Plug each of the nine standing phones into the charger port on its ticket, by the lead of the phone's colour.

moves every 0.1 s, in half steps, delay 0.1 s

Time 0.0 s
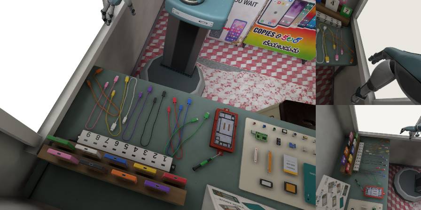C563 R474646422500600499415500448096t515488623i521606624m504606625e558544480

hold
Rm500498500
Ri498500500m500481499
Ri496500500m500456485
Ri495500500m501445462
Rm502459456
Ri498500500m502482469
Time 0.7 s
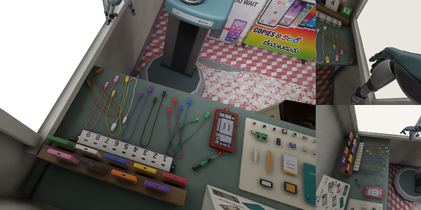C563 R474646422500600499415500448073t515488623i516605624m505548591e558544480

Rm501496487
Rm500499494
Rm500500495
R500498500
R500490500e500490500
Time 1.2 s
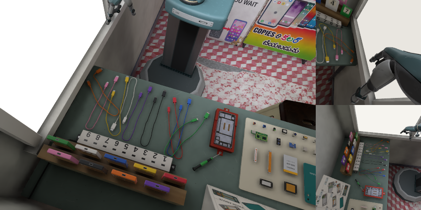C563 R474646422500600499415500448072t515488623i516605624m506544575e558544480

R500480500e500478500
R500470500e499468498
R500462500e500462500
R500452500e504458502
R500446500e508458505
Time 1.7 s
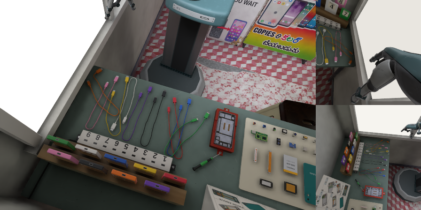C563 R474637422500600499415500448072t515488623i516605624m506544574e559535480

R500452500e504460502
R500458500e500460500
R500460500e500458500
R500462500e497458499
R500460500e499458498
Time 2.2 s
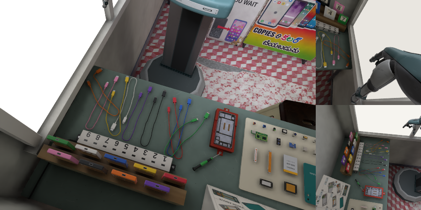C563 R474625422500600499415500448072t515488623i516605624m506544574e559524480

R500456500e500458500
R500454500e500458500
R500458500e499458498
R500460500e499458498
R500458500e500458500
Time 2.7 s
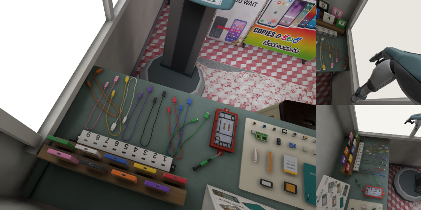C563 R474612422500600499415500448072t515488623i516605624m506544574e559513481

R500458500e499458498
R500460500e499458498
R500460500e499458498
R500458500e500458500
R500456500e500458500
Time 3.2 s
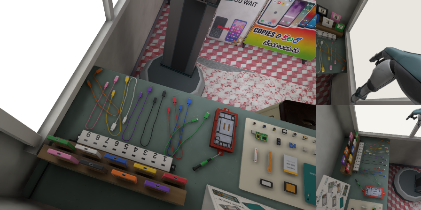C563 R474602422500600499415500448072t515488623i516605624m506544574e559501481

R500458500e500458500
R498458501e499458498
R498460501e499458498
R500462500e497458499
R500468500e495458496
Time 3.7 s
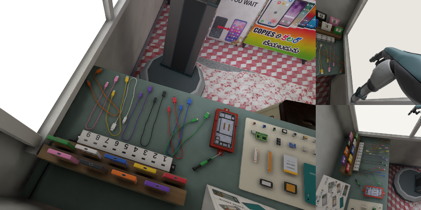C563 R474590422500600499415500448072t515488623i516605624m506544574e559490480

R500476500e492464495
R500486500e496480498
R500496500
hold
hold
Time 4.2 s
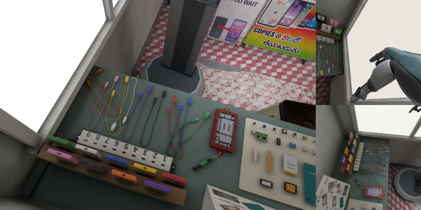C563 R474587422500600499415500448072t515488623i516605624m506544574e558485480

hold
R504526491501494502500t500510501i499490501
R509556480502488506500t500512501i499489501
R512580471503482508500t500513501i500487500
R516594466503480508500t500510496i500487490
R518600465502478511500t500511490i500486485
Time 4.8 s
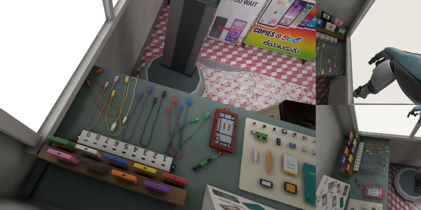C563 R476601418496600501420498440052t515501624i515591625m506544574e546485472

R517602463502478511500t500513483i501489484
R519602462502478511500t501510486i502490491
R520602464502478511500t501511491i502490497
R521602466502480511500t501510497i501495500
R520600464500480512500t500506499i500495500
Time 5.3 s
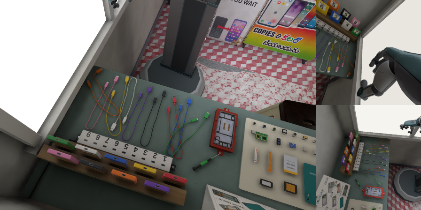C563 R480631408486599502436492424021t517521607i517571608m506544574e522496449

R520600464500480512500t500502500i500496500
R518600465502480511500i500497500
R520602464502480511500t501500500
R520602464500480512500t500504500
R519600467500480512500t500502499i501497499
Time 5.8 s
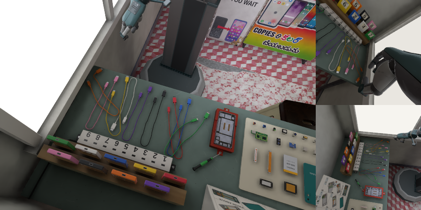C563 R484656400477597500451488414017t517523607i517567608m506544574e506522425

R519600467500482512500t500503500i500499500
R518600465499482510500t500502499i500497499m500500499
R519598467501482509500t500501500i499501500m500500501
R516580473501484509500i500501500m500500501
R512556481500490507500m500500501
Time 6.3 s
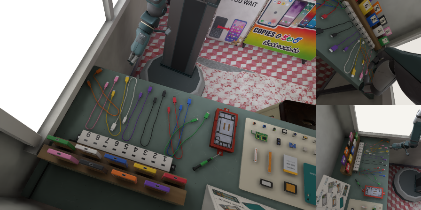C563 R488684390467594496469485406013t517527606i517566607m506544574e504550411

R507528489499494503500
hold
R502500499
hold
R500502500500500500500
R496510498503498501500
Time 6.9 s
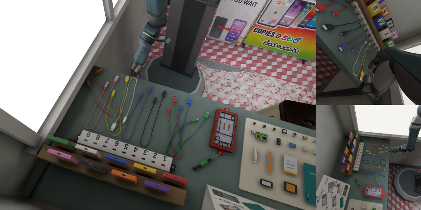C563 R489688389466594495472484405013t517527606i517567608m506544575e504554409

R494522494
R492532491506496501500
R491538489507496500500
R492540491507496500500
R492538491506496501500
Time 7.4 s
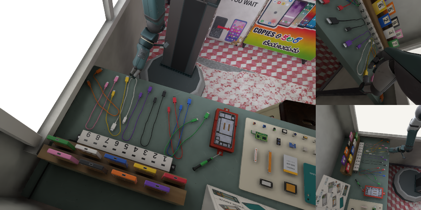C563 R487697387465594499475489404013t517527606i517567608m506544575e503561408

R496532493
R499524498
R500514500
R500504500
hold
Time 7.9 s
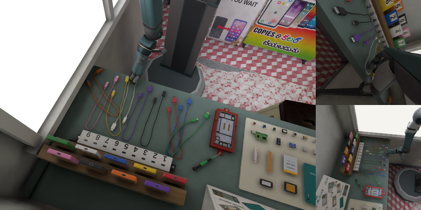C563 R487702386465594499476490403013t517527606i517567608m506544575e503566408

hold
hold
R500502500503498501500
R500504500
R500504500
R501506502
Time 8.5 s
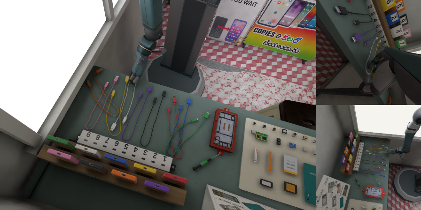C563 R486702386464593500477491403013t517527606i517566607m506544575e503566408

R501508502i500501501
R500500500
hold
hold
hold
Ri499501501
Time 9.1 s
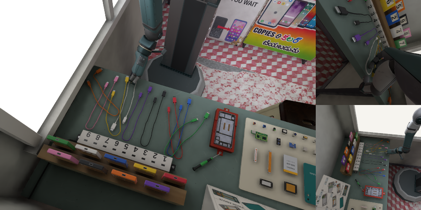C563 R487702386465593500477491403013t517527606i517567607m506544575e503566408

hold
R501502502
R505500508
R507500515
R510502520
R512502523
R513502527500502500500
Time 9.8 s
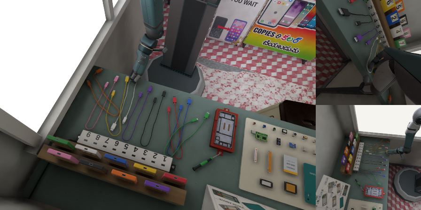C563 R488702389464593500477491403014t517527606i517568608m506544575e503567408

R513502527
R514502529i500499500
R512502530500502500500
R511502529
R509502525500502500500
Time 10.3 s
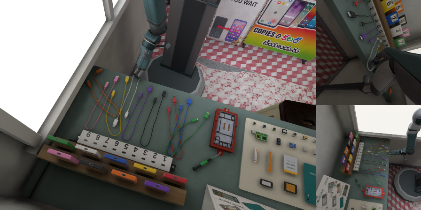C563 R492702397464593501475491404014t517527606i517568608m506544575e502569409

R506502517
R504502510
R500502500
R497504492
R497510492
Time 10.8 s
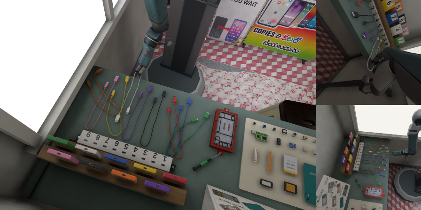C563 R493703399464593501474491404014t517527606i517568608m506544575e502570409

R498516497
R499516498
R500514500
hold
hold
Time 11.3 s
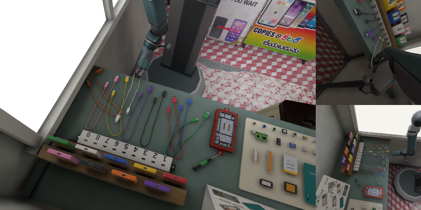C563 R493707398464593501474491404014t517527606i517568608m506544575e502573409

hold
R501500502t501505500i501494499
hold
R501500502i501495500
Rt500502500i500495500
Ri500495500
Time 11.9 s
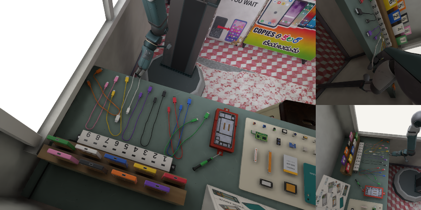C563 R493707399464593501474491404006t518532606i518561608m506544575e502573409

Rt500502500i501495500
Rt500503500i501495500
Rt500504500i501495500
Ri500495500
Rt500503500i500495499
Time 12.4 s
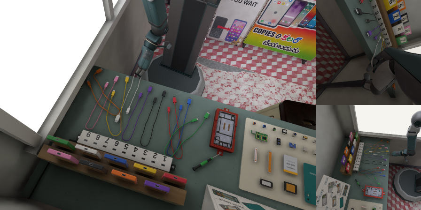C563 R493707399464593501474491404000t518536607i519554608m506544575e502573409

Rt500503500i501495499
R501484497t500503500i501495499
R501460494t500504500
R502438489500498500500t500505500
R501424483500496500500t500506499
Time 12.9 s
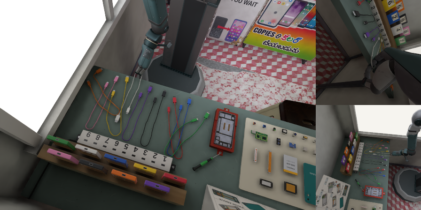C563 R493701398465594501475491404000t518538607i520549608m506544575e502565409

R500418478t500506499
R501418476499496498500t500506498
R502418470499496498500t500507498i500497498
R502420466501496497500t501503498i500498498
R501422461501496497500t502504497i501495497m500500498
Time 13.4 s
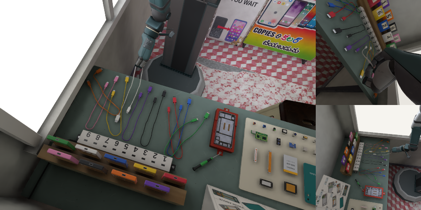C563 R494679391465594499478491403000t517541608i519551609m506544575e508541411

R499424458499494498500t502506495i502493495m500500497
R499426453t501508495i501492495m500500497
R497430450499496498500i500493495m500500497
R495432444499494498500m500500497
R495436439i497496497m500500497
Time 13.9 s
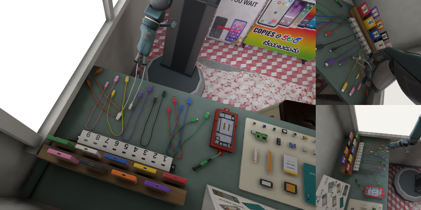C563 R493659379467594497482491402000t517541607i524549607m506544571e517522417

R491440437501496497500m500500497
R490442435501496497500i497495497m500500497
R489444434i498494496m500500497
R486446433499498498500m500500497
R483446432499498498500m500500497
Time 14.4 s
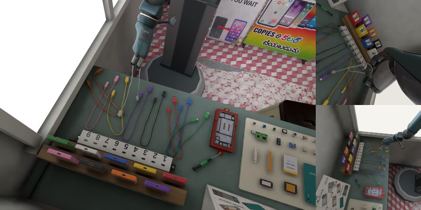C563 R490643362468595496485491401000t516541607i520550608m506544566e524513422

R480446435m500501498
R478446462499502498500m500501498
R478442500498508497500
R485454540498512497500
R496472569500512496500
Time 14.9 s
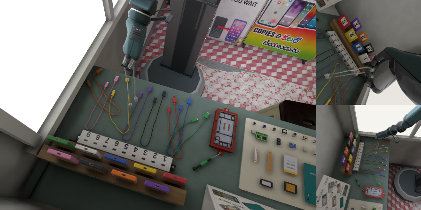C563 R485629353470595496482491402000t516541607i520550608m506545563e526506428

R500490571500510496500
R502500556501508497500
R501504532
R500502514500502500500
hold
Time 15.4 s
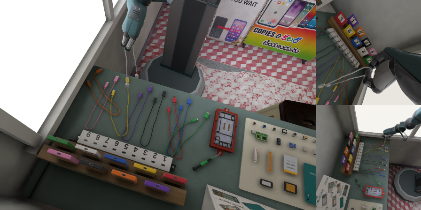C563 R486627367472596498475491404000t516541607i520550608m506545563e527502434

hold
hold
hold
hold
hold
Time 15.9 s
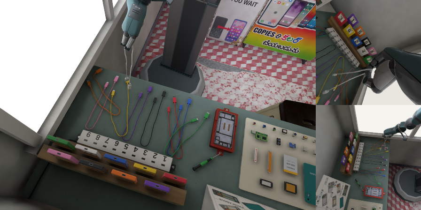C563 R485627367472596498475491404000t516541607i520550608m506545563e527502434

hold
hold
hold
hold
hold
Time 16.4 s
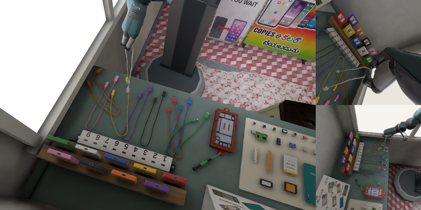C563 R485627367472596498475491404000t516541607i520550608m506545563e527502434

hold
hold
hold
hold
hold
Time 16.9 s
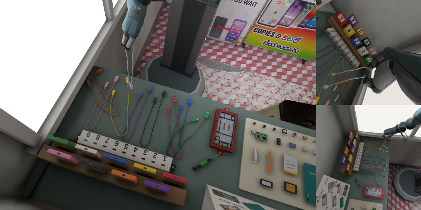C563 R485627367472596498475491404000t516541607i520550608m506545563e527502434

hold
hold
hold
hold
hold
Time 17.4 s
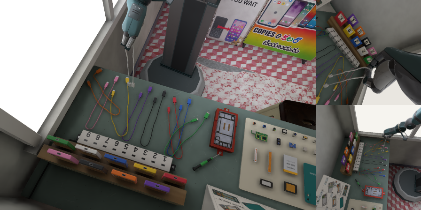C563 R485627367472596498475491404000t516541607i520550608m506545563e527502434

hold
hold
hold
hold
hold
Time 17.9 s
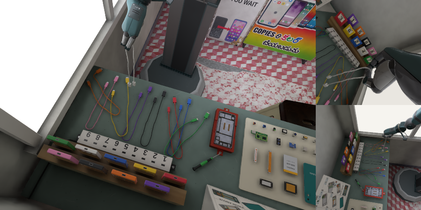C563 R485627367472596498475491404000t516541607i520550608m506545563e527502434

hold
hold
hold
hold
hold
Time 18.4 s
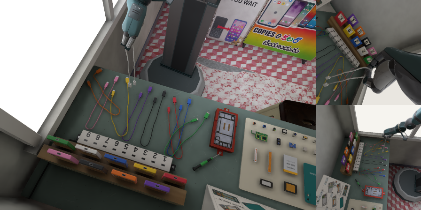C563 R485627367472596498475491404000t516541607i520550608m506545563e527502434

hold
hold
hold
R500504507502494506500
R501506513502486515500
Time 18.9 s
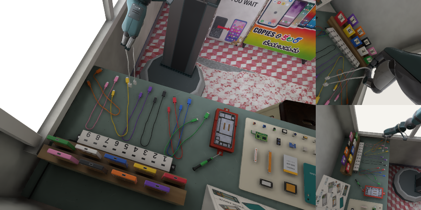C563 R485627367472596498476491404000t516541607i520550608m506545563e527502434

R501508516502484518500
R500506514502484518500
R501508516503484519500
R501508516503484519500
R500510514503486519500
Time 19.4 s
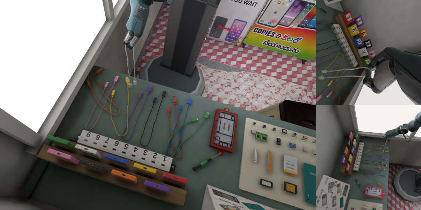C563 R485629371456590495492490401000t516541607i520550608m506545563e526502433

R501514513503486519500
R502520511504486517500
R500522504502488515500
R501524497500492512500
R502522492500494507500
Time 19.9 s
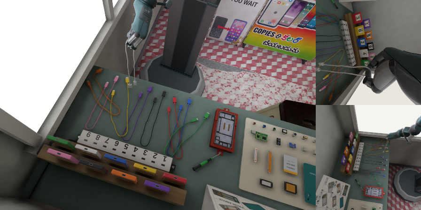C563 R485633373444582491505492400000t516541607i520550608m506545563e524507429

R506516475500494504500
R508512460501492502500
R512514448500492500500
R514516437500490500500
R517520433500490500500
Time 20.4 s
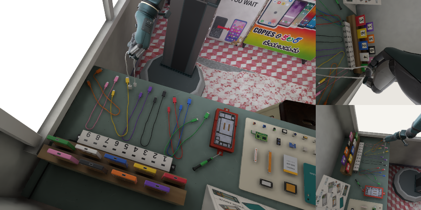C563 R487638364442581487512493401000t516541607i520550608m506545563e524512422

R517524433499492498500
R516528435499492498500
R518530434500492500500
R516532435500492500500
R515534438499494498500
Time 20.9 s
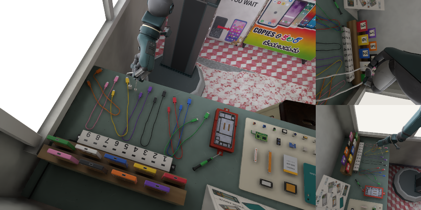C563 R491646344444581482521493402000t516541607i520550608m506545563e525522413

R515538441499494498500
R516540443499494498500
R516542443499494498500
R515546445
R515548448499496498500
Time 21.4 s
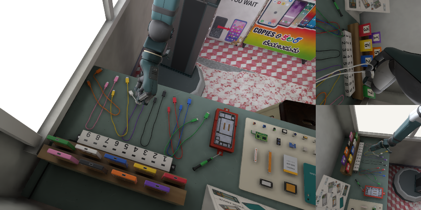C563 R494657329446582480525492403000t516541607i520550608m506545563e526536404

R513550449499496498500
R512552452501496497500
R512554455
R513556456499496498500
R511556458
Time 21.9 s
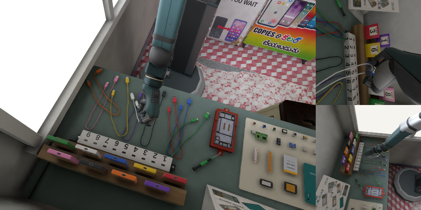C563 R496670317448583479527492404000t516541607i520550608m506545563e527553397

R510558460499498498500
R511560462501498497500
R511560462501498497500
R510558463
R508548471499500498500
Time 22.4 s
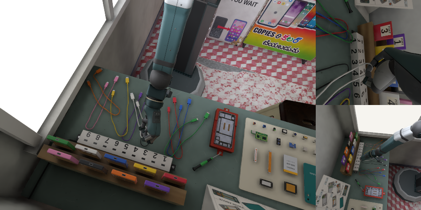C563 R499688305450584478529493405000t516541607i520550608m506545563e529574395

R506534480501500497500
R505516490
hold
R502500499
hold
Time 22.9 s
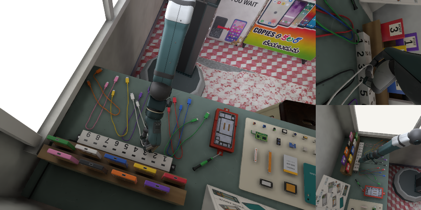C563 R500692302451585479529493405000t516541607i520550608m506545563e530581395

hold
hold
hold
R499500506
R498500508t502499500i500501498m500500503
R498500511t499488501i498515500m500499506
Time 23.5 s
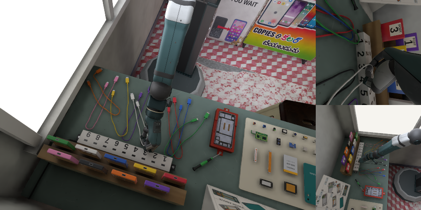C563 R500693303451584479529493405000t516541607i520551608m506545563e530581395

R498498511499502498500t500478500i497524500m500499510
Rt499479500i497522500m500499508
R498498501500500500500t499488499m500500506
Rt500495499
Rm500500501
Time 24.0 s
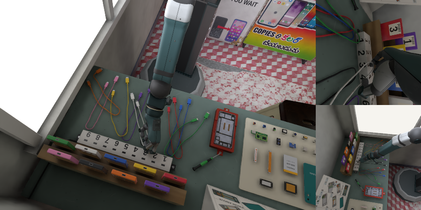C563 R499692305451585479528492404026t516519607i516576607m506544574e529579395

hold
hold
R499492506t500498500i500501500
R498482511t500495504i499506505
R497476514500502500500t499493507i499506507
R498478515t499495505i499504505
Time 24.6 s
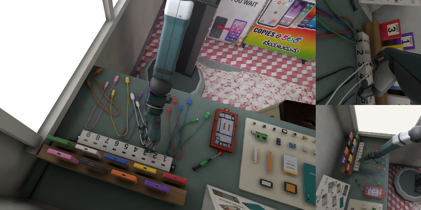C563 R499689306451585479528492404034t516514610i515581612m506543574e529574395

R499488513t500494509i500507511
R497494507t500494509
Rt500495508
hold
Rt500500501
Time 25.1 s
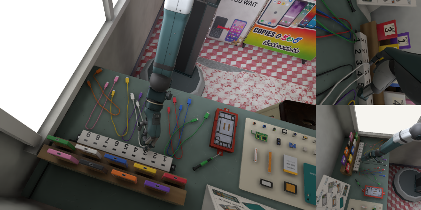C563 R499687308451585479527492404045t515506622i515589623m506543574e529571395

hold
Rt500499500
hold
Rt500497502i500505503
R501500497t503492502i500507502
